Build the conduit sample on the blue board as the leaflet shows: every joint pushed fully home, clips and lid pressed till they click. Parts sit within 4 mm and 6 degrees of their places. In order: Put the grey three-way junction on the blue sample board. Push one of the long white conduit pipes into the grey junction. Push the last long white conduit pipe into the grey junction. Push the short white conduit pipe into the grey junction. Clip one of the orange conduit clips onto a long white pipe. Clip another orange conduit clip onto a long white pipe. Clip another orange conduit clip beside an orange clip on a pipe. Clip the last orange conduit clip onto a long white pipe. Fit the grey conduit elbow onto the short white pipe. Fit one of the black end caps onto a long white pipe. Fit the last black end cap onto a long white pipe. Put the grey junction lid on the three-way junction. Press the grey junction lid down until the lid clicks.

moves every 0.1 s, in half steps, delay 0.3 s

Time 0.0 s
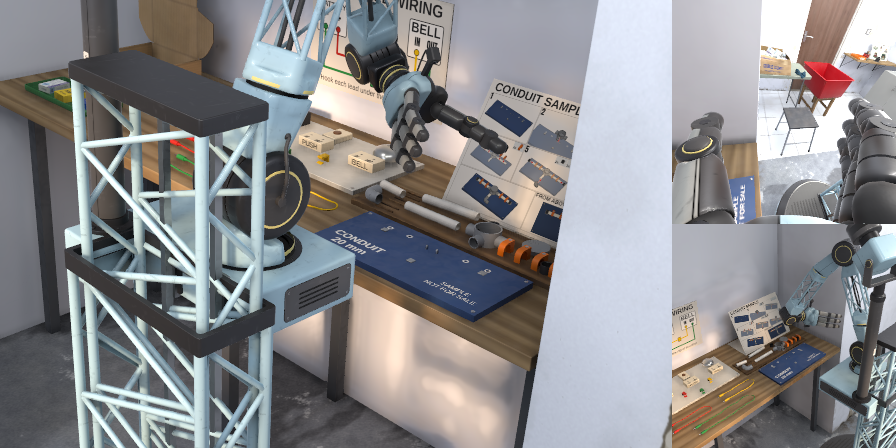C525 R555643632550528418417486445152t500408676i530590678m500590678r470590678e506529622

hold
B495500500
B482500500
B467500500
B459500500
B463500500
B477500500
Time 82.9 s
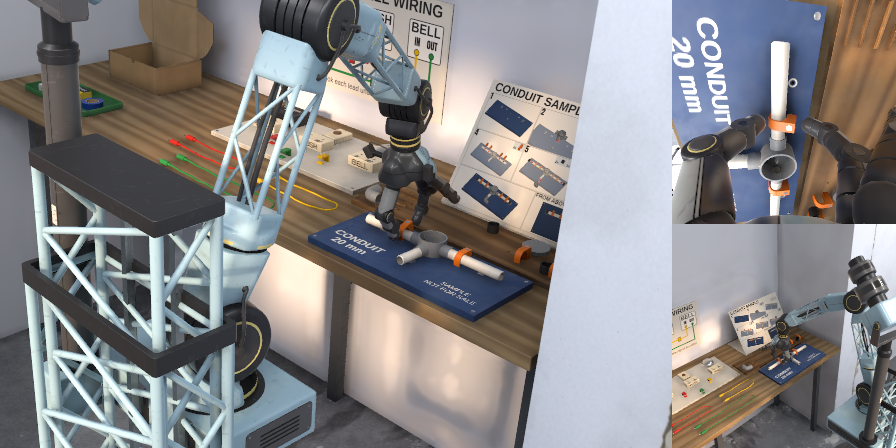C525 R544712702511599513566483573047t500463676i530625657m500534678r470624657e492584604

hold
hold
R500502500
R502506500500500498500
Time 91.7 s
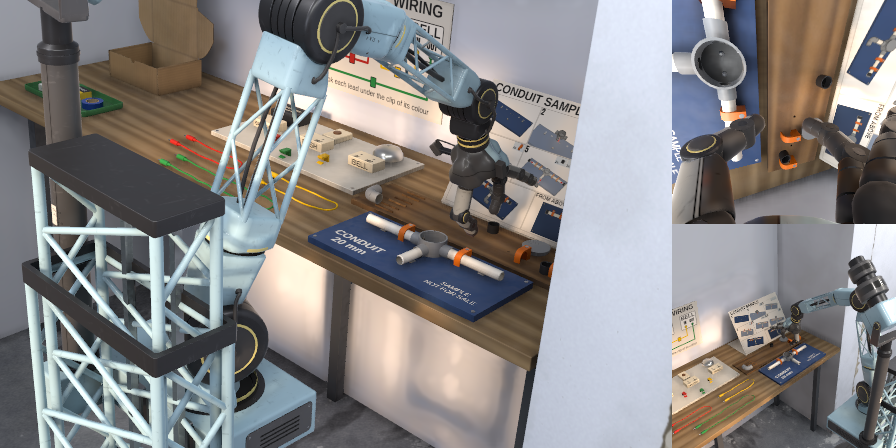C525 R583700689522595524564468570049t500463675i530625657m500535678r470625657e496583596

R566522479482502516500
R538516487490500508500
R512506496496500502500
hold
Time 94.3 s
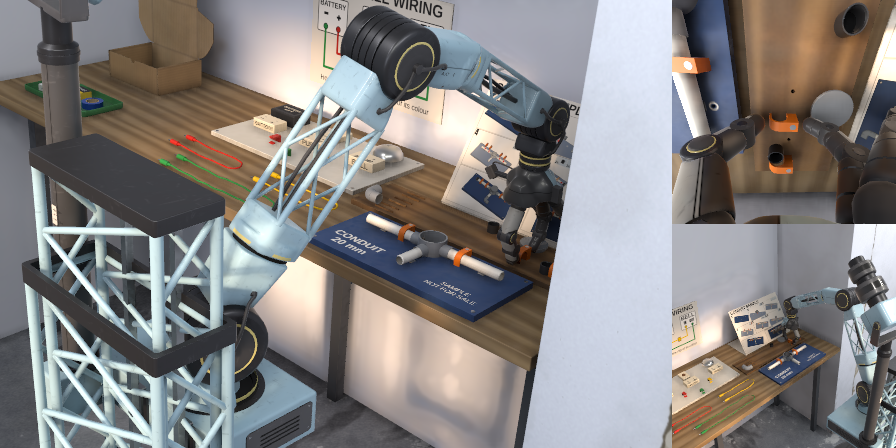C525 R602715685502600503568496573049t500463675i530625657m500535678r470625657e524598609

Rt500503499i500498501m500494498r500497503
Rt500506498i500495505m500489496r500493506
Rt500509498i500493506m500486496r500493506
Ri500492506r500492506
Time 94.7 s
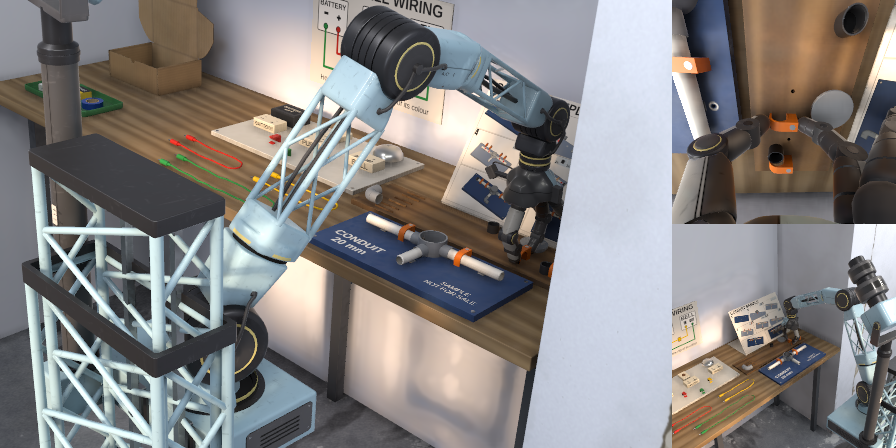C525 R602714685502600503568496573034t500470676i530625657m500527678r470625657e524598609

Rt500509498i500492506r500492506
Rt500509498i500492506m500488497r500492506
Ri500492505r500492505
Ri500492505m500487496r500492505
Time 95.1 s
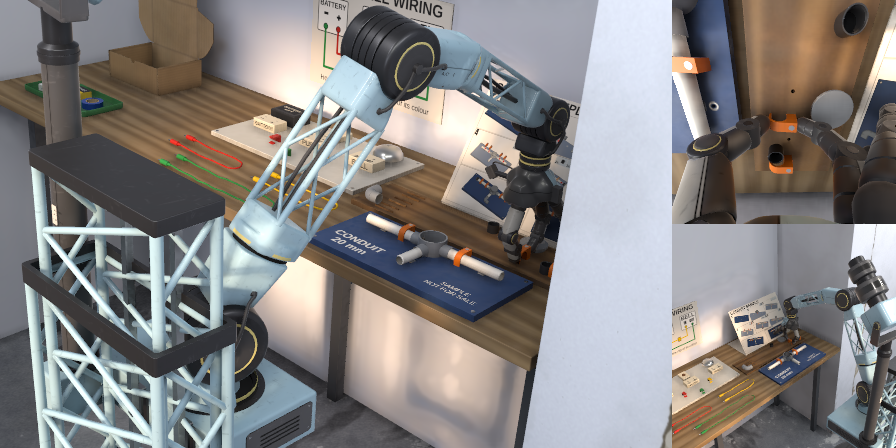C525 R602714685502600503568496573032t500470675i530619662m500525677r470619662e524598609

Ri500492505r500492505
R500496500i500492505r500492505
R500490500
R500484500
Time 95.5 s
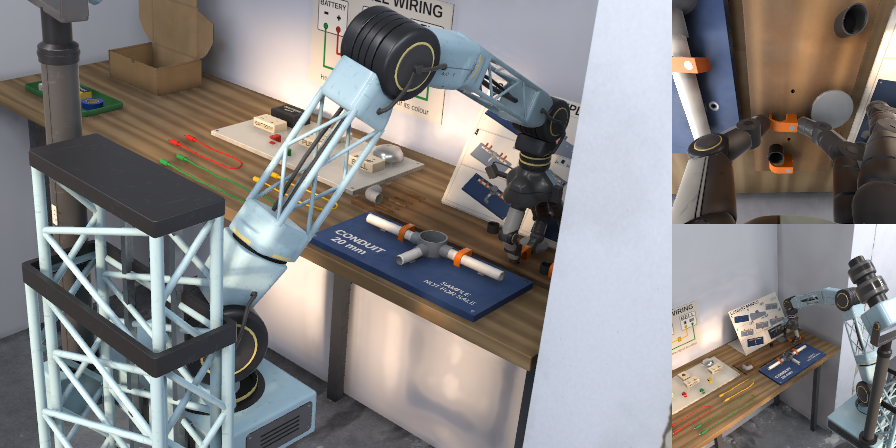C525 R602714685502600503568496573032t500471675i530607670m500525677r470607670e524598609

R498478500
R492460494502500496500
R482446486504500494500
R461454467508500488500e439456449
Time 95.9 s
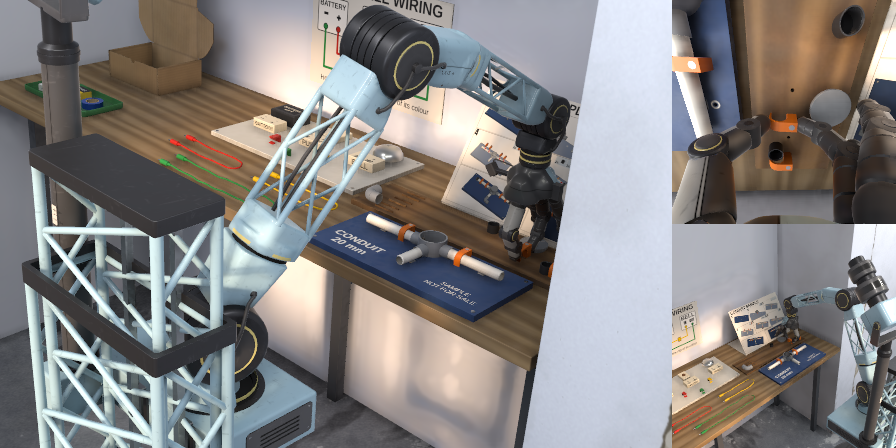C525 R602713685502600503568496573032t500471675i530599675m500525677r470600675e523598609

R443478453512500484500
R429494441506500492500
R425500441492498510500
R441518451484498520500
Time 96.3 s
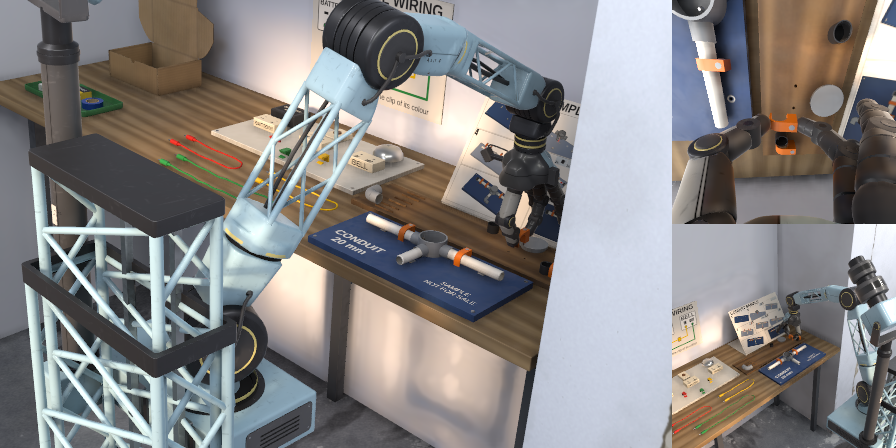C525 R598704683507600506568491573031t500471675i530599675m500525677r470600675e515592603

R463534467488500518500
R480536486492500512500
hold
R500504500
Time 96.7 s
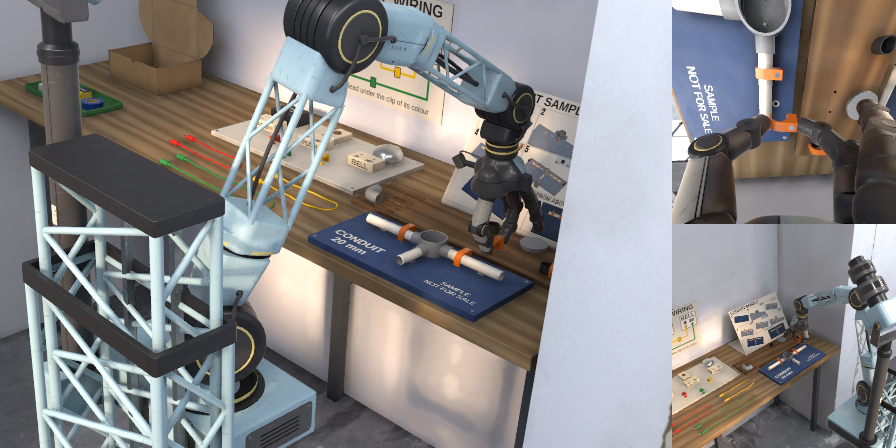C525 R584704671505600504567493574031t500471675i530599675m500525677r470599675e503585595

hold
hold
R500506500t500514495i500502499m500479493r500501499
R500510502t500520493m500471489
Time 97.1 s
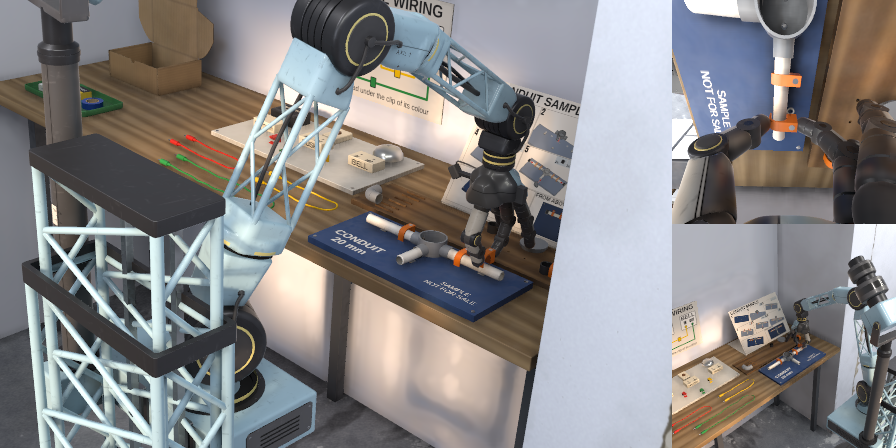C525 R581709669500600501567499574031t500471675i530599675m500525677r470599675e505586597

R500512502i500501499m500471488r500499500
R500510500t500521493m500471488r500497501
R500510500r500496501
R500510500i500498501r500496501
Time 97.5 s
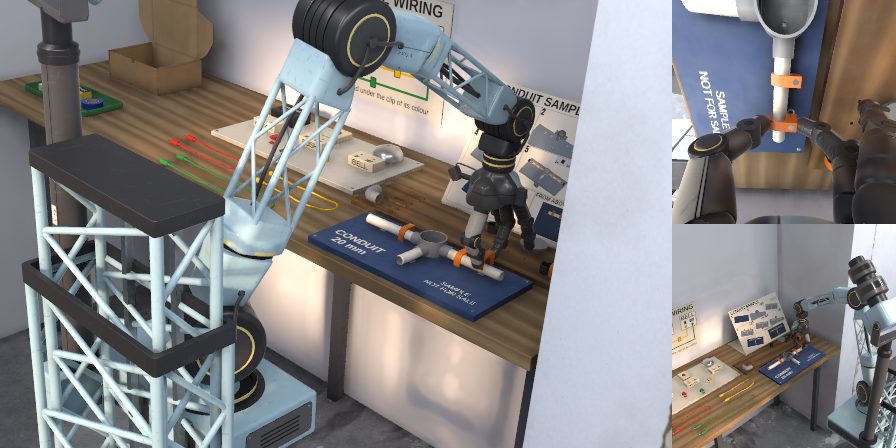C525 R581710669500600501567499574030t500471675i530600674m500524677r470600674e506587597

Ri500497501r500498501
R500502500
Ri500497501
hold
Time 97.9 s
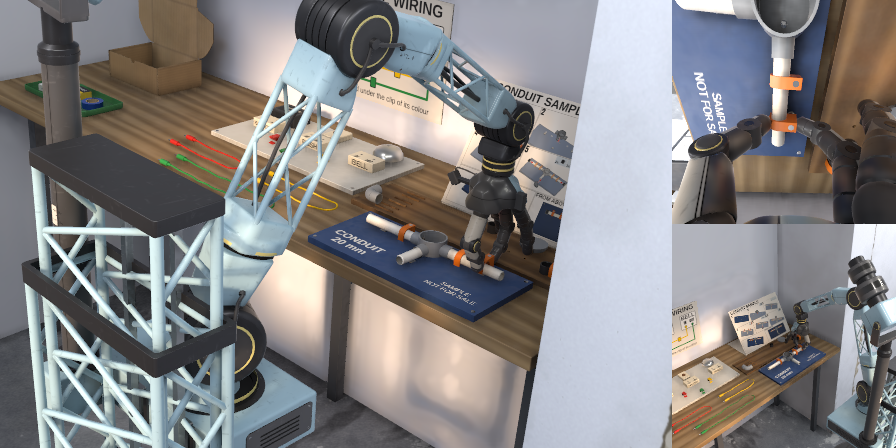C525 R581712669500600501567499574029t500471675i530599675m500524677r470595676e507587597

hold
R500504500
R500508500498500502500
R500512500
R502512500
R500510500498500500500
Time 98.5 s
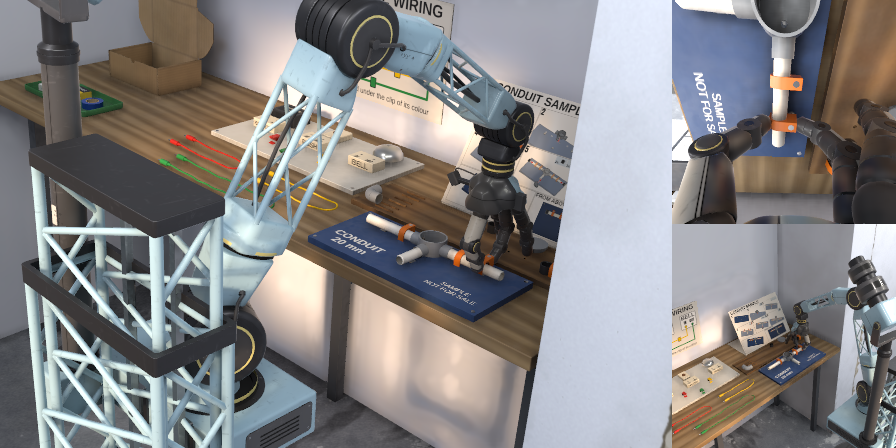C525 R581713669500600501568499574029t500471675i530596676m500524677r470595676e507587597

R500514500498500502500
R500516500498500502500
R500520500498498502500
R500524500
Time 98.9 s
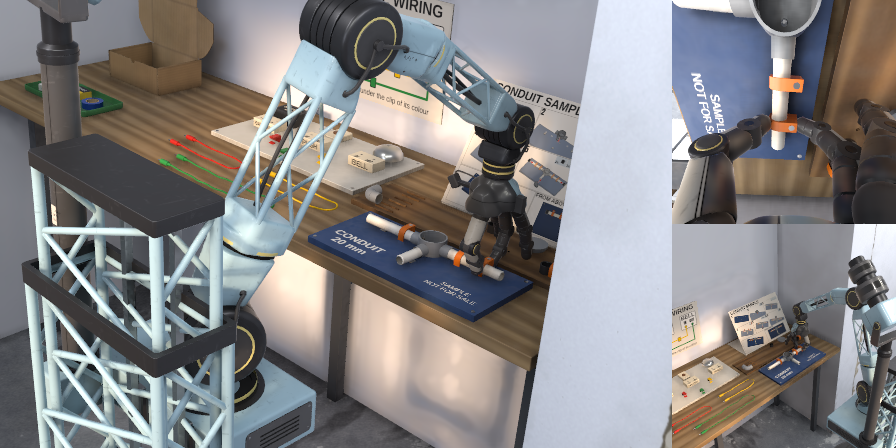C525 R581714669499600499568501574030t500471675i530596676m500524677r470595676e509588598

R500500500500500500500
hold
Ri500499501m500469487
hold
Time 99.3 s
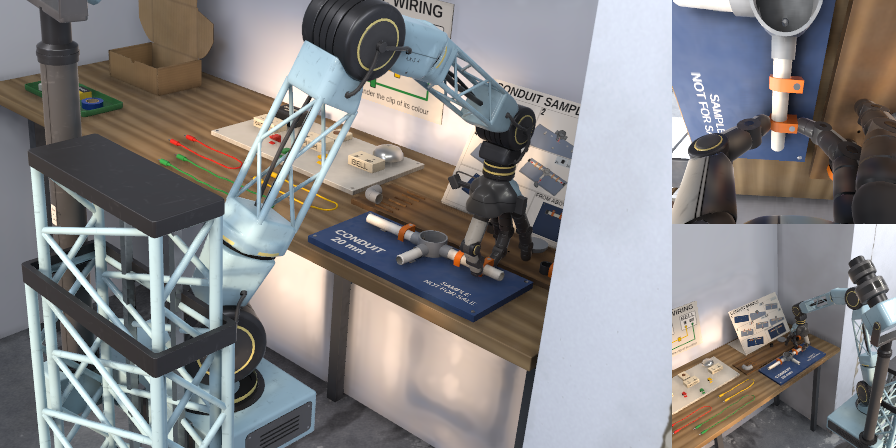C525 R581714669498600498567502574030t500472675i530596676m500525677r470595676e510588599

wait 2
R500500498500500500500t500510497m500484495
R500498498t500501500m500499500
Rt500499500m500501500
R500498500500500500500t500499500
Rt500499500
R500498500t500499500m500500499
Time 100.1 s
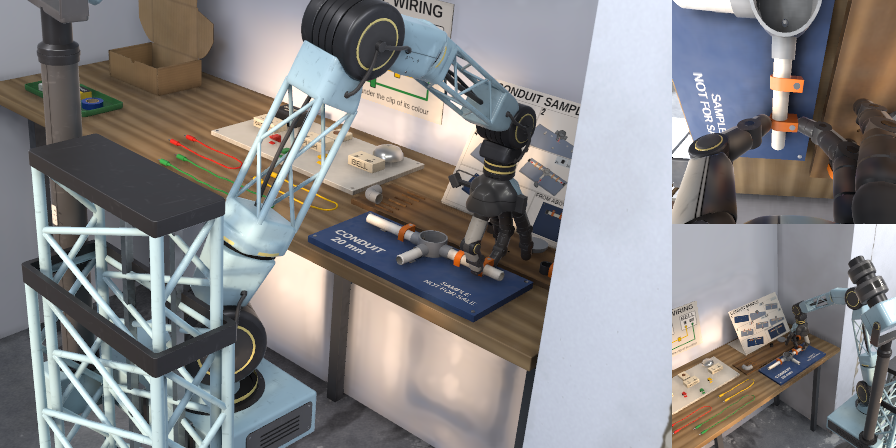C525 R581714669498600498567503574031t500472675i530595677m500526678r470595676e509588599

R500488500t500495500i500502499m500504500r500502499
R500476500t500492500i500516491m500508500r500515492
R500462500t500494500i500521487r500520489
R500458500i500520487m500504500r500520488
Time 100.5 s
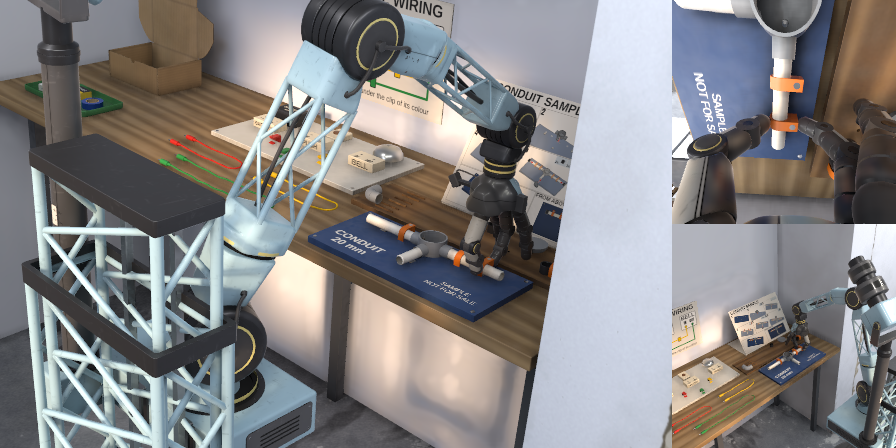C525 R581714669498600498567503574035t500470675i530595677m500528678r470595676e509588599

R500470500i500515489r500515489
Ri500509493r500510492
Ri500505495
Ri500503497r500505496
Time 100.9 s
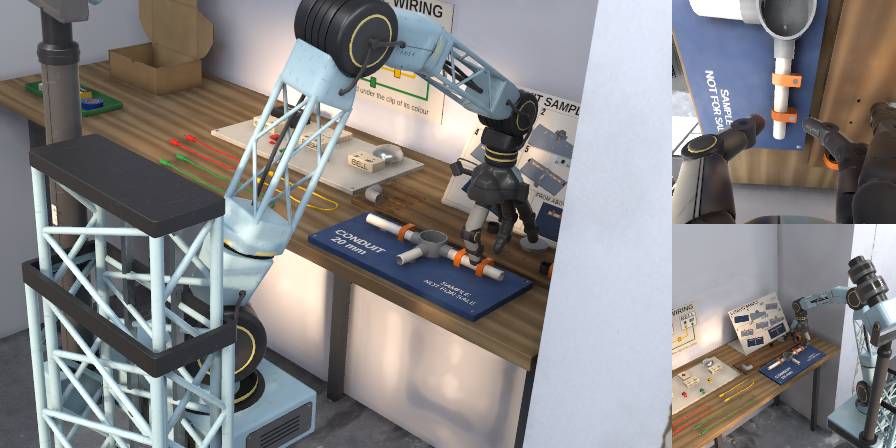C525 R581707669498600498567503574049t500463676i530614665m500535678r470614666e506587598

R504498500502500498500
R530492501508500488500
R558486501514500478500
R578484504519500474500r500502498
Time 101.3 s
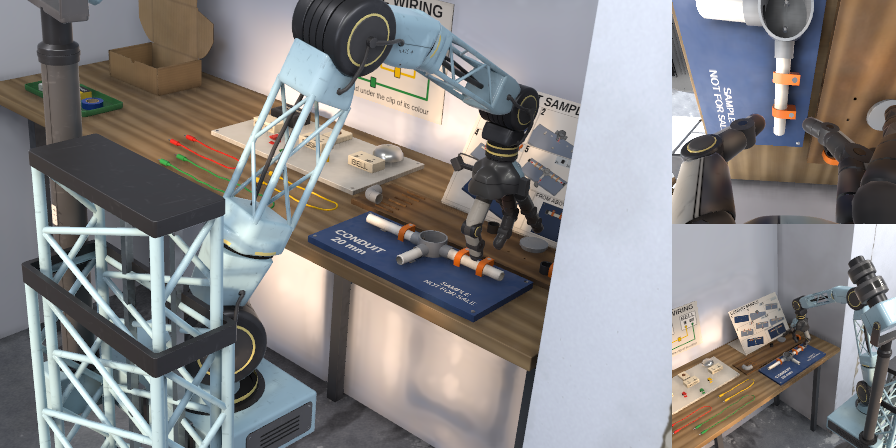C525 R581705669498600498567503574049t500463676i530623658m500535678r470623658e506587597

R586486506516500478500
R594492508506500494500
R598502510496500510500
R592516510490502518500r500503497
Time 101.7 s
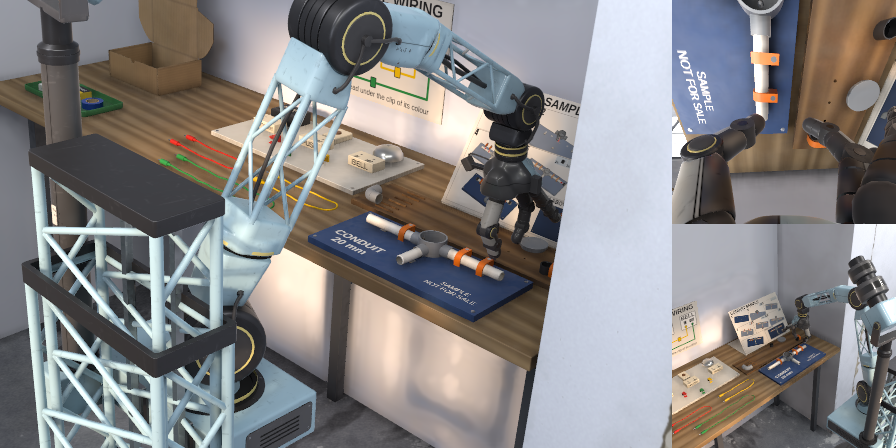C525 R592703670510599507567488574049t500463676i530624657m500535678r470623659e505586595

R572520507488502518500
R540514505
R514506502
hold
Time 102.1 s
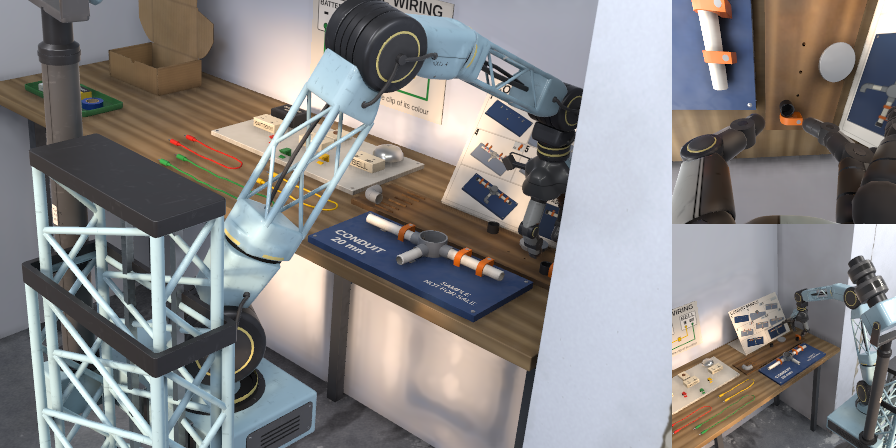C525 R611703672506600506568491573049t500463676i530624657m500535678r470623659e520594600

hold
hold
hold
hold
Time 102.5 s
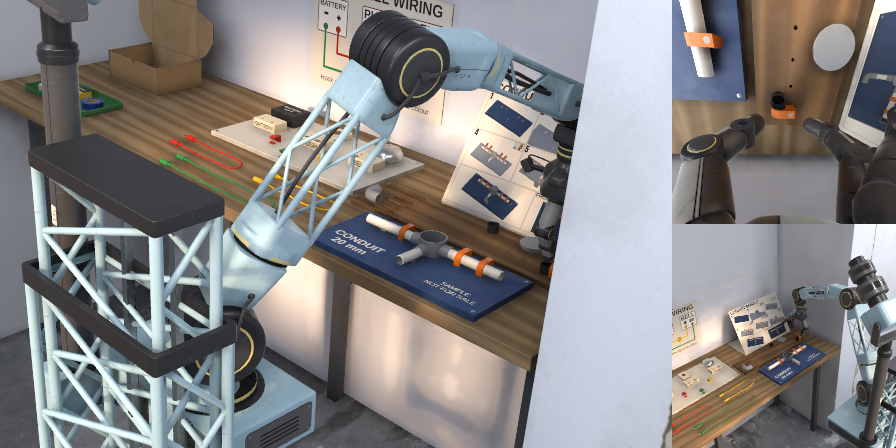C525 R616705672502600503568496573049t500463676i530624657m500535678r470622659e527598603

R500498502
hold
hold
hold
R502516498
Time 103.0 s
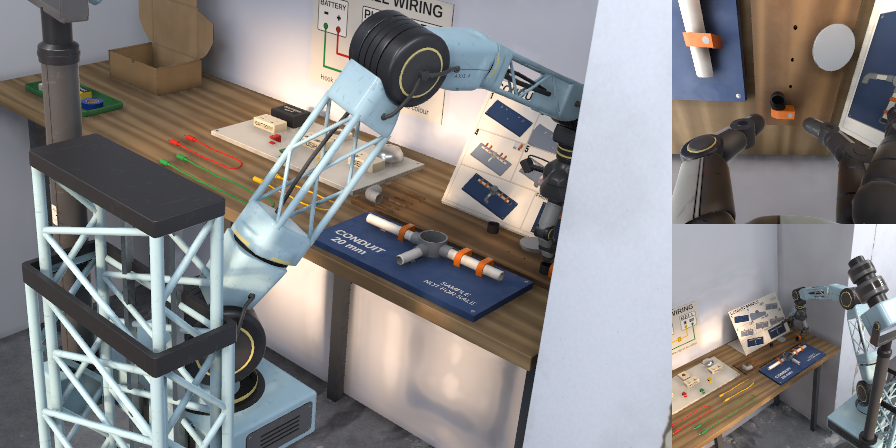C525 R616705672502600503568496573049t500463676i530624657m500535678r470622659e527598603

R502532496
R502540496
R500536498
R500528500
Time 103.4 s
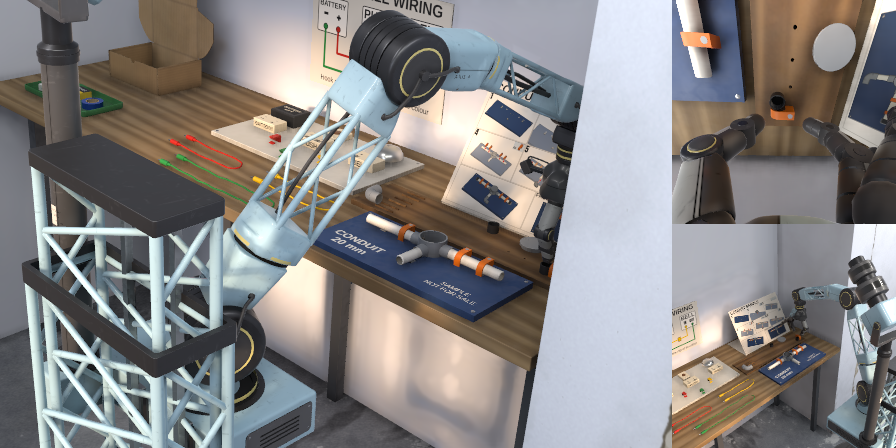C525 R616706672502600503568496573049t500463676i530624657m500535678r470622659e527598603

R500520500
hold
R500502500
R500500500
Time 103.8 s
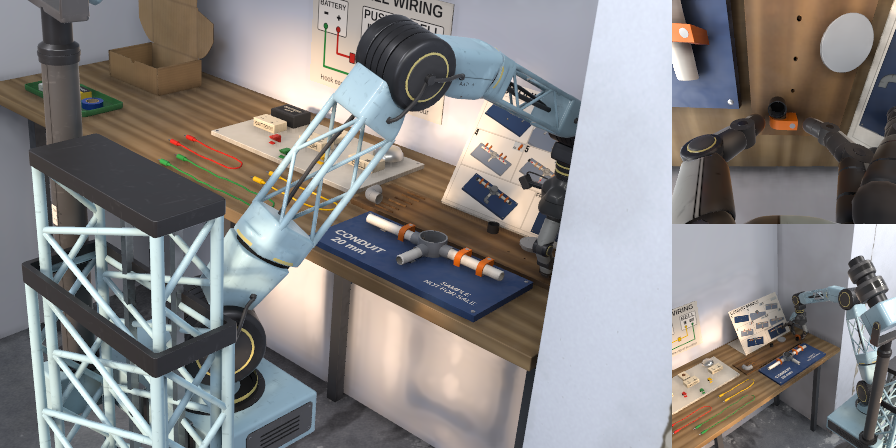C525 R616714672502600503568496573049t500463676i530624657m500535678r470622659e529600604

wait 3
Rt500503500m500497500r500502498
Rt500506500m500494500
Rt500509500m500491500
Rt500511500m500490500r500503497
Rt500502500i500499501m500497500r500503497
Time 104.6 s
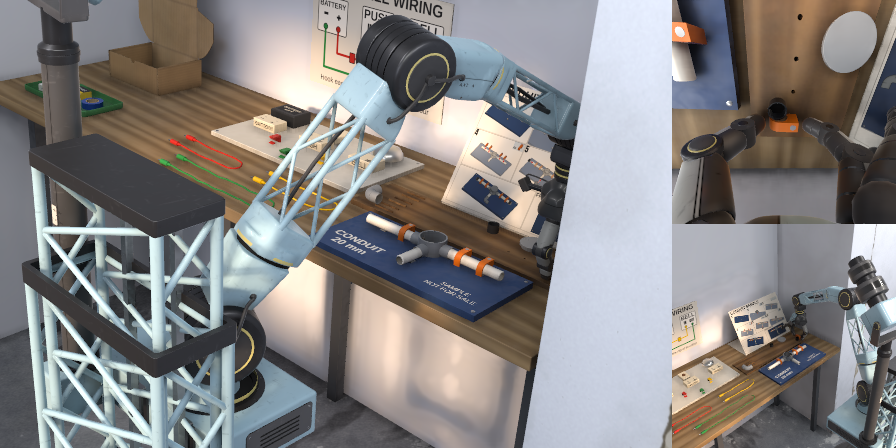C525 R616715672502600503568496573046t500464676i530624657m500534678r470622660e530600604

Rt500504499i500495504m500492498r500500499
Rt500507497i500493506m500487495r500496503
Rt500508497i500492506r500494505
Rt500510497i500492506m500486496r500495504
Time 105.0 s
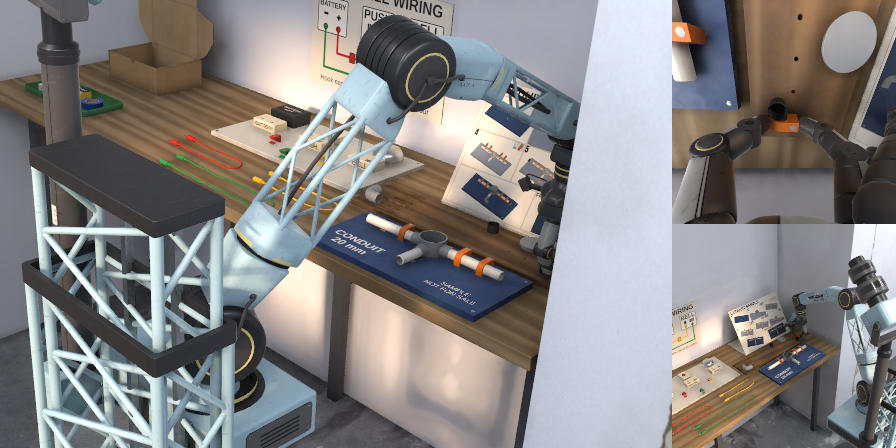C525 R616714672502600503568496573034t500470676i530624657m500528678r470621661e530600604

Ri500492506r500496503
Ri500492505r500496502
Ri500492505r500497502
Ri500492505r500498501
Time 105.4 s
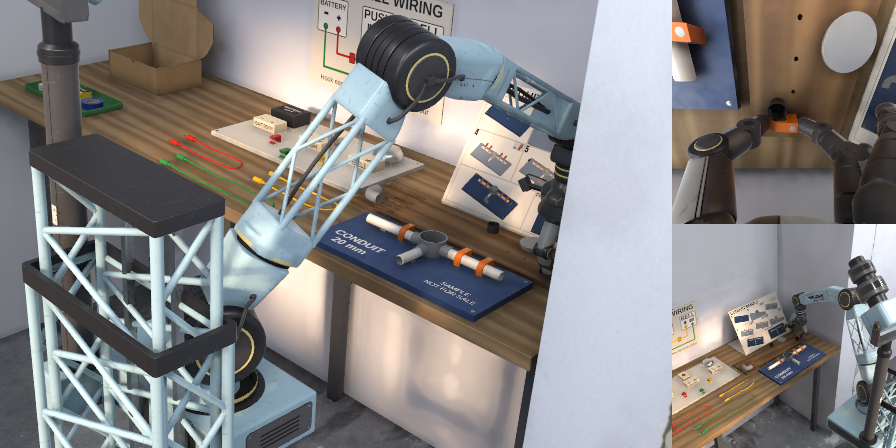C525 R616715672502600503568496573032t500471675i530614665m500526677r470612667e530600604

R500498500i500492505r500495503
R500494500i500492504
R500488500i500492504r500495503
R500482500
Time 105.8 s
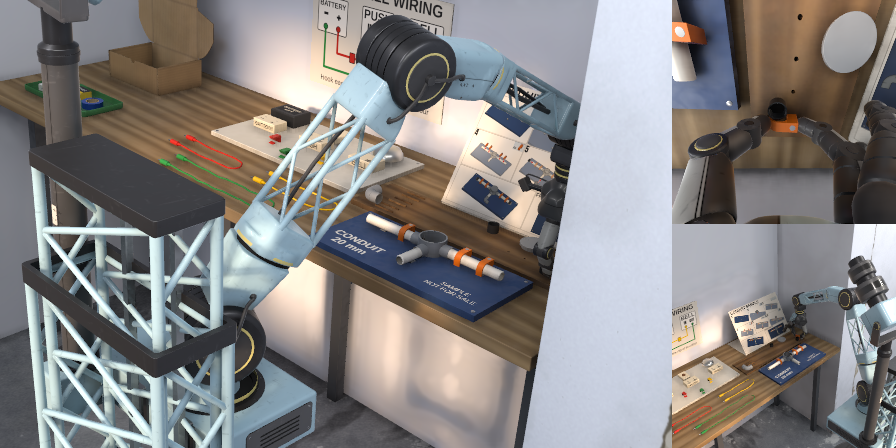C525 R616715672502600503568496573032t500471675i530606671m500526677r470609670e530600604

R500474500
R500466498
R496464502
R486466510502500500500
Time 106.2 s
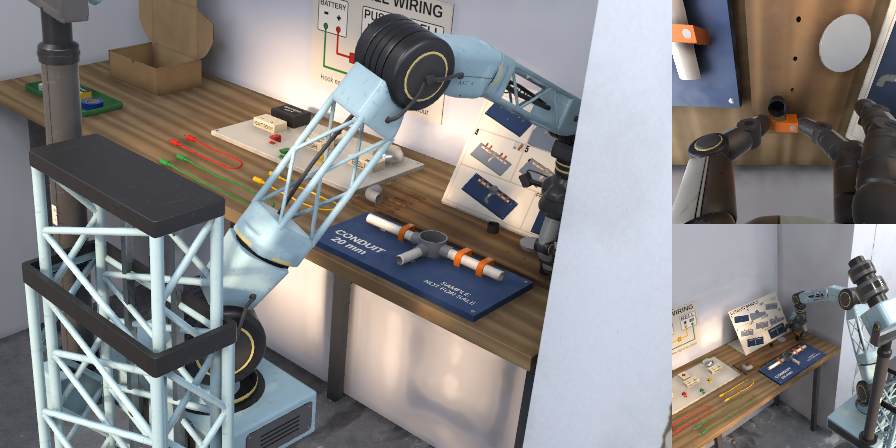C525 R616712672502600503568496573032t500471675i530596676m500526677r470603673e529600604

R466474519506500496500
R440484525512500488500
R417490532516500482500
R407492538518500482500
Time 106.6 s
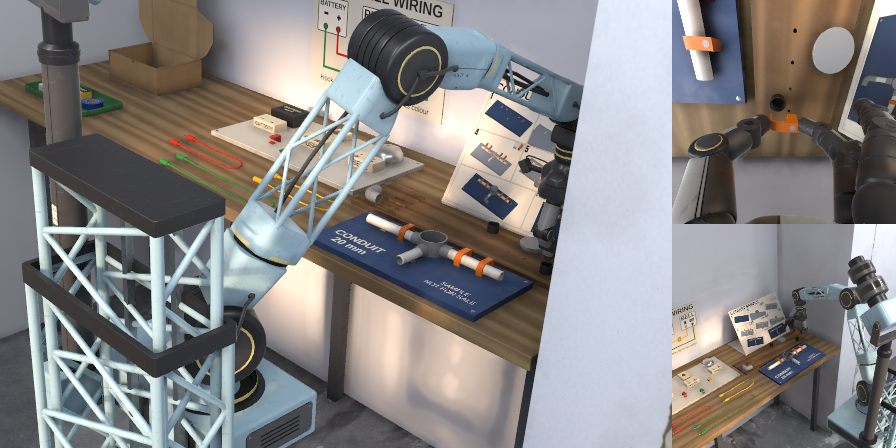C525 R615705673503600504568495573032t500471675i530595676m500526677r470602673e526598603

R405492540518500482500
R405492540518500482500
R403490542518500482500
R405492542516500486500
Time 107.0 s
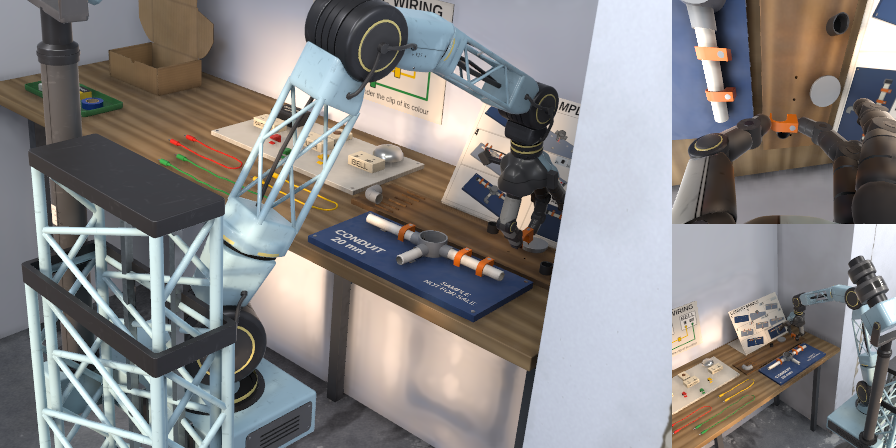C525 R598702681515598516566479572031t500471675i530595676m500526677r470602673e511589599

R407496544
R409502546496498504500
R409504546488498512500
R411508546482498518500e513506526
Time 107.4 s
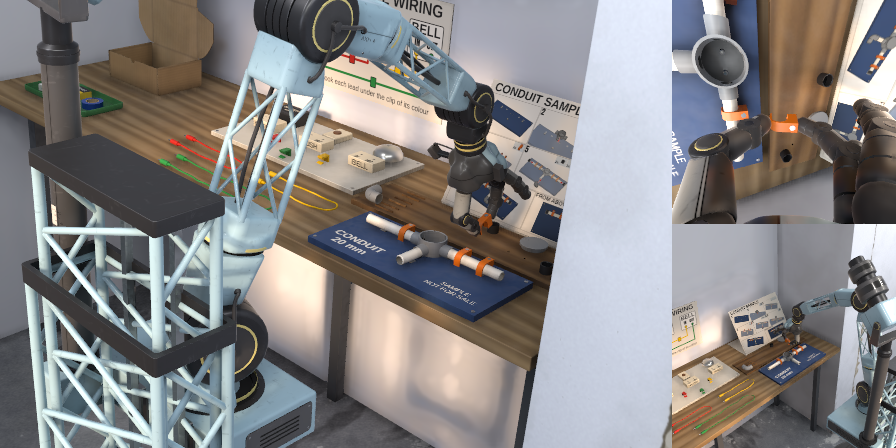C525 R577701690526593527563463568031t500471675i530595676m500526677r470602673e493582595

R411508546480500522500e525512533
R411508548480500522500
R409508550480498522500
R409508548480498522500
